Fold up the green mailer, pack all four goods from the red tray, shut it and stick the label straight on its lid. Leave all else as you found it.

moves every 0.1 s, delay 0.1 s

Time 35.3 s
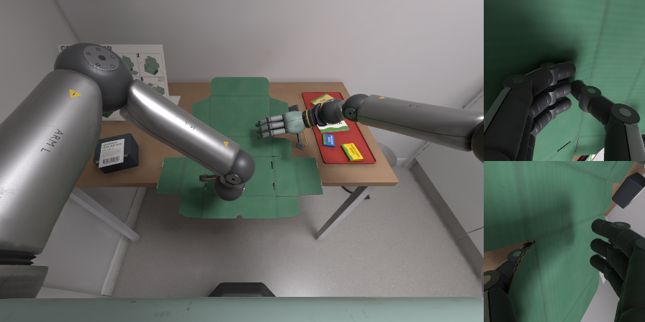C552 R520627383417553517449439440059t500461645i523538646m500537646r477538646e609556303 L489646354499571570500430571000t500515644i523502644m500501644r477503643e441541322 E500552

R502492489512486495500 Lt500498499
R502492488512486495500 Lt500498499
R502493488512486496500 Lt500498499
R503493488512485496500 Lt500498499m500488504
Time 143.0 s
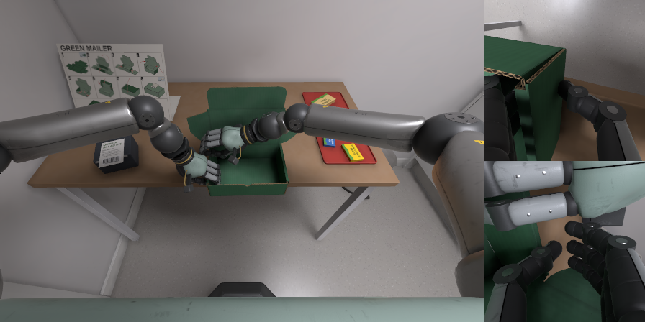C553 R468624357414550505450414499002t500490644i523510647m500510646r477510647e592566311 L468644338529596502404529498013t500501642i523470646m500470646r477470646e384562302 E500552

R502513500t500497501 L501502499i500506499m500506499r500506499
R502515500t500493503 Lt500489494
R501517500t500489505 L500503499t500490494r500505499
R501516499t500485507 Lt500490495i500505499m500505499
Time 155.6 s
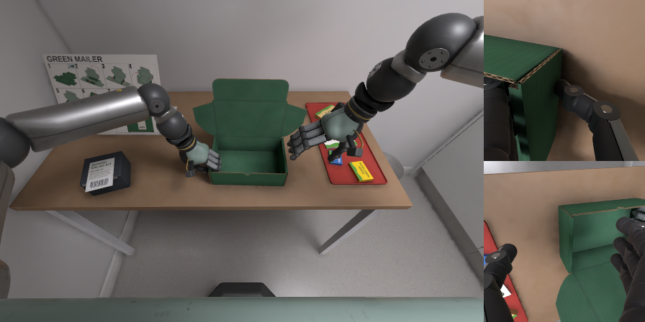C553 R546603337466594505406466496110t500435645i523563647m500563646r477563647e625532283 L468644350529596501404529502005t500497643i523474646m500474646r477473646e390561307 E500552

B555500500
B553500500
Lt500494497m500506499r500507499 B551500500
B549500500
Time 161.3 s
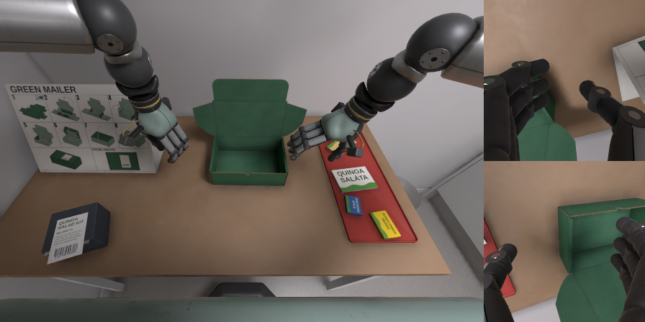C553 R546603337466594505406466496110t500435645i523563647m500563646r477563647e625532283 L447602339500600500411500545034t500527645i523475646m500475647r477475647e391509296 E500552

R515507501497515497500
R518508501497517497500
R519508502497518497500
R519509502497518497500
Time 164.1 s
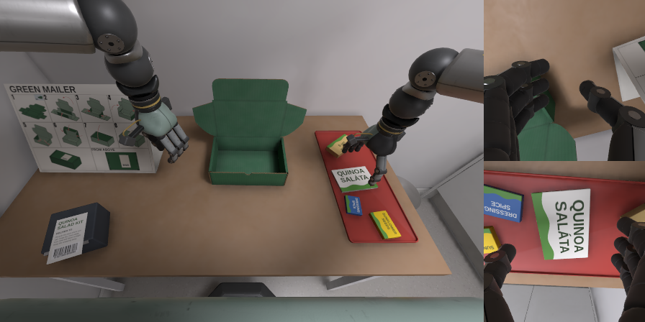C553 R592625344500600500486500599112t500434645i523564647m500564646r477564647e626532282 L447602339500600500411500545034t500527645i523475646m500475647r477475647e391509296 E500552

R508541498t500505501i500498501m500497501r500498501
R508541497t500502500i500499500m500498500r500499500
R505528498t500501500m500499500e498509505
R501519498t500505501i500497500m500498500r500497500
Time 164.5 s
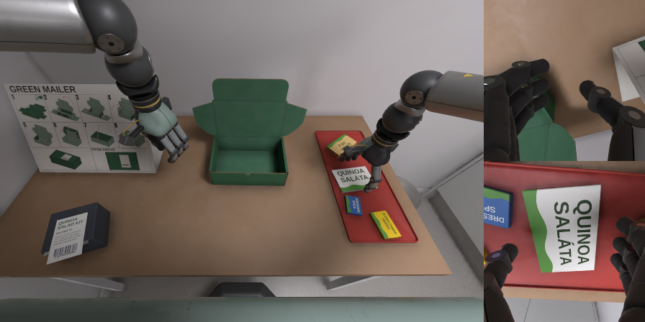C553 R594640344500600500486500599107t500437645i523563647m500562647r477562647e626539284 L447602339500600500411500545034t500527645i523475646m500475647r477475647e391509295 E500552

R499512498t500510502i500495501m500495501r500495501
R499506498t500499500i500499500m500499500r500499500
R500502499t500499500i500499500m500499500r500499500
Rt500497498
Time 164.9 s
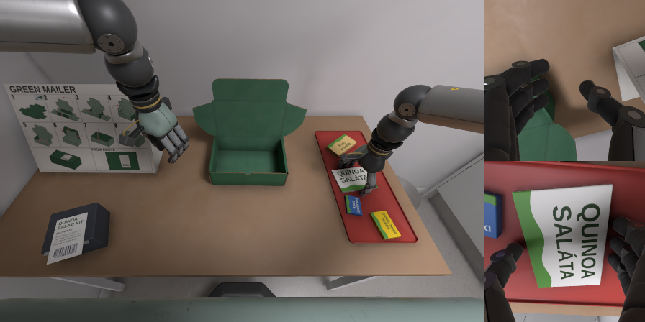C553 R595645344500600500486500599101t500441646i523560647m500559647r477560647e626540285 L447602339500600500411500545034t500527645i523475646m500475647r477475647e391509296 E500552

R500500499t500502499i500497500m500496500r500497500
Rt500503499i500496500r500496500
Rt500504500m500496500
Rt500503500i500496500m500496500r500496500
Ri500496500m500496500r500496500
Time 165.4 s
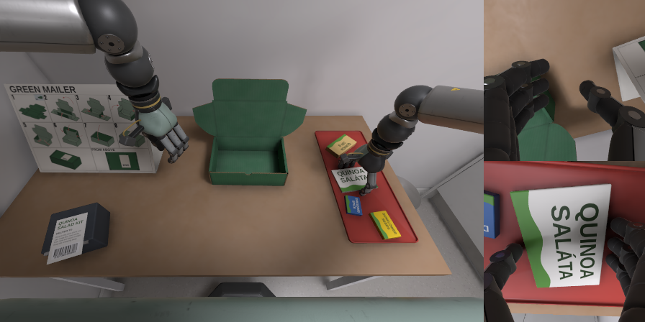C553 R595645344500600501486499599094t500443645i523556647m500555647r477555647e626540284 L447602339500600500411500545034t500527645i523475646m500475647r477475647e391509296 E500552

Rt500502500i500495500m500495500r500496500
Rt500503500i500495500m500495500r500495500
Rt500503500i500495500m500495500r500495500
Rt500503500i500495500m500495500r500495500
Rt500503500i500495500m500495500r500495500
Rt500498500i500494500m500499500r500495500
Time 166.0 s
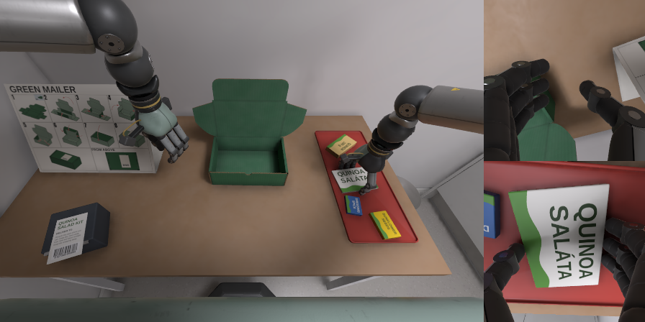C553 R595645344500600501486499599087t500445645i523551646m500551646r477551646e626540284 L447602339500600500411500545034t500527645i523475646m500475647r477475647e391509296 E500552

Rt500499500i500499500r500499500
Rt500505500i500498500m500497500r500498500
Rt500511500i500497500m500495500r500497500
Rt500514500i500495500m500494500r500495500
Ri500494501m500494501
Rt500513500i500492500m500492500r500492500
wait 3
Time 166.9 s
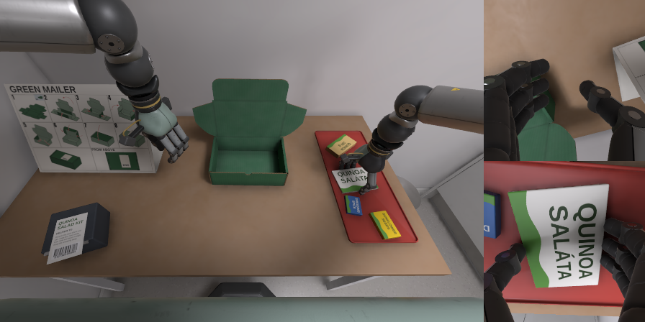C553 R595645344500600500486499599085t500446645i523549646m500549646r477549646e626540284 L447602339500600500411500545034t500527645i523475646m500475647r477475647e391509296 E500552

hold
R499499499
R499492499
R499483499
R499470499
R499460499
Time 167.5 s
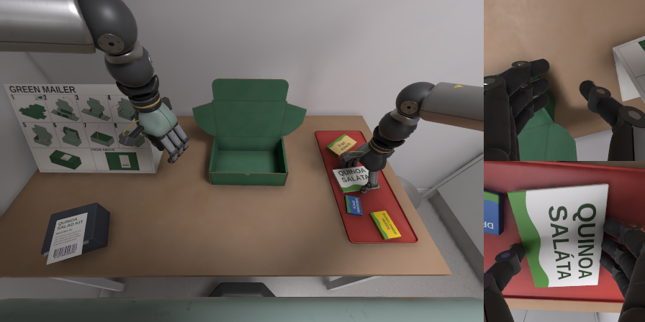C553 R595640343500600500486500599085t500446645i523549646m500549646r477549646e627538283 L447602339500600500411500545034t500527645i523475646m500475647r477475647e391509295 E500552

R500452499
R499452499e498480496
R499468500
hold
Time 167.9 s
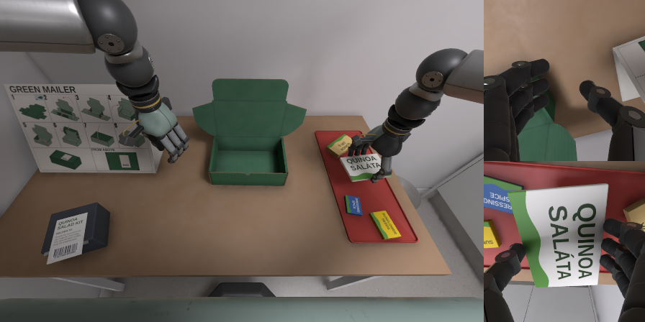C553 R595621344500600501486499599085t500446645i523549646m500549646r477549646e627531280 L447602339500600500411500545034t500527645i523475646m500475647r477475647e391509296 E500552

R500499499
hold
hold
hold
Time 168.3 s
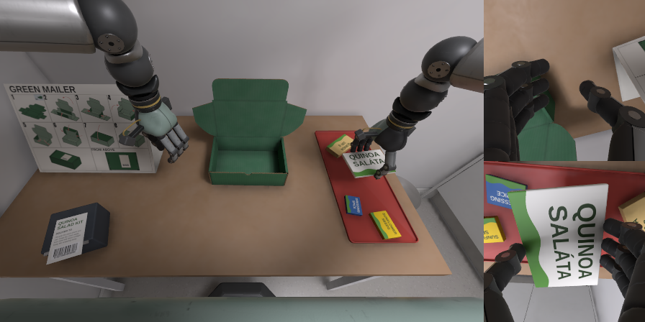C553 R595620344500600500486500599085t500446645i523549646m500549646r477549646e627531280 L447602339500600500411500545034t500527645i523475646m500475647r477475647e391509295 E500552

R491499501500493500500
R483498503500485500500
R479498504500482500500
R479498504500482500500
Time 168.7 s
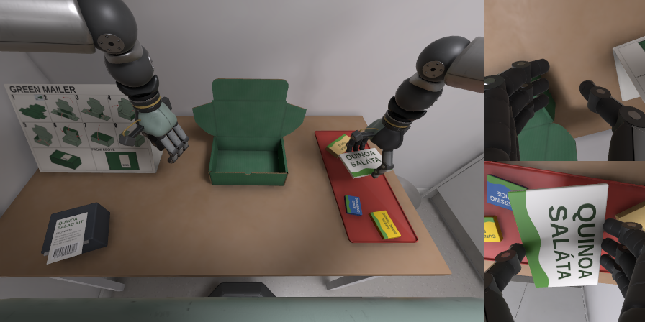C553 R590620345500600500472500596085t500446645i523549646m500549646r477549646e624530283 L447602339500600500411500545034t500527645i523475646m500475647r477475647e391509296 E500552

R480498503500482500500
R480498503500481500500
R480498503500482500500e487493513
R480498504500482500500
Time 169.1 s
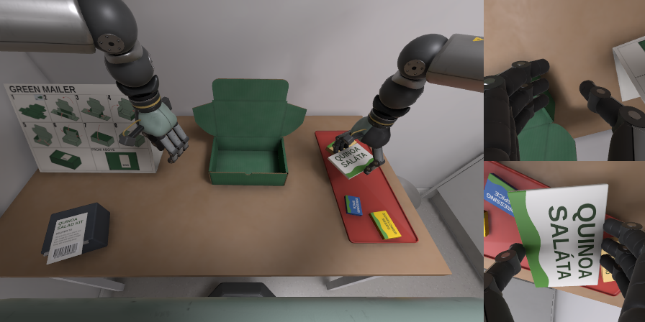C553 R582620347500600500447500585085t500446645i523549646m500549646r477549646e620528288 L447602339500600500411500545034t500527645i523475646m500475647r477475647e391509296 E500552

R480498504500482500500
R481499503500482500500
R481498503501482500500
R481498503500482500500
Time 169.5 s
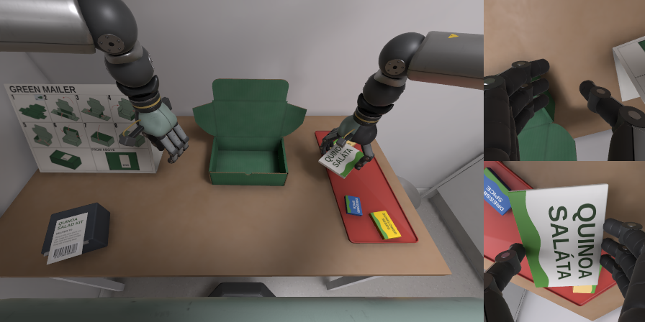C553 R574620348500600500426500567085t500446645i523549646m500549646r477549646e615526293 L447602339500600500411500545034t500527645i523475646m500475647r477475647e391509295 E500552

R480498503500482500500
R480498504500482501500
R480498504500482501500e484494511
R481499503500482500500
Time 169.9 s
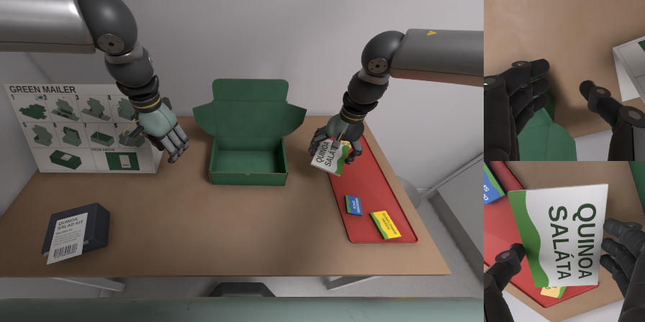C553 R565619351500600500410500544085t500446645i523549646m500549646r477549646e610524297 L447602339500600500411500545034t500527645i523475646m500475647r477475647e391509295 E500552

R481498503500482500500
R480498503500482500500
R479498503501482500500
R476499503501483500500
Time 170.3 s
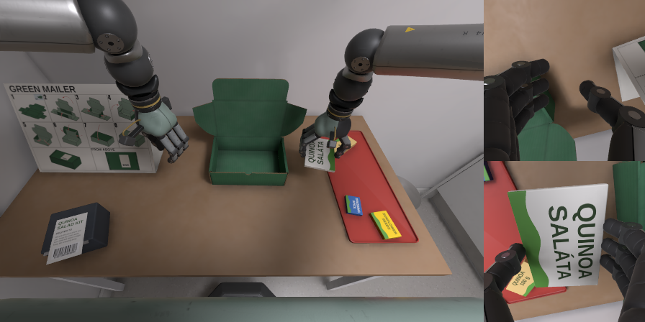C553 R557619352500600500402500518085t500446645i523549646m500549646r477549646e604522301 L447602339500600500411500545034t500527645i523475646m500475647r477475647e391509295 E500552

R469499503500488500500
R461499503500493500500e468498518
R453500504e463498519
R449500503
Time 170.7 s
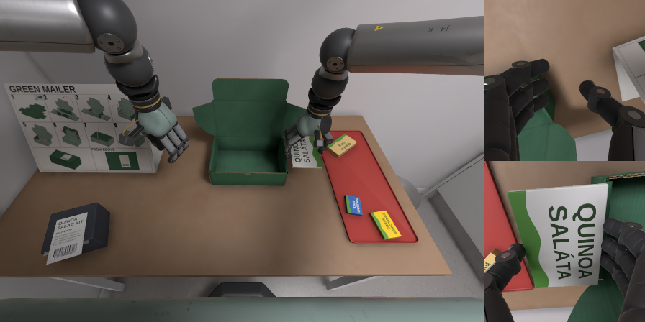C553 R542619354500600500400500502085t500446645i523549646m500549646r477549646e591521308 L447602339500600500411500545034t500527645i523475646m500475647r477475647e391509295 E500552

R447500502
R447500502
R447500503
R447500503e451504511
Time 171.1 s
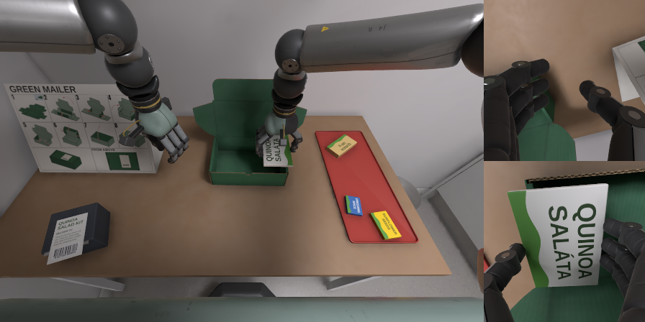C553 R519620356500600500400500502085t500446645i523549646m500549646r477549646e573523315 L447602339500600500411500545034t500527645i523475646m500475647r477475647e391509295 E500552

R447500502e450503507
R451502502
R464513501
R479525501
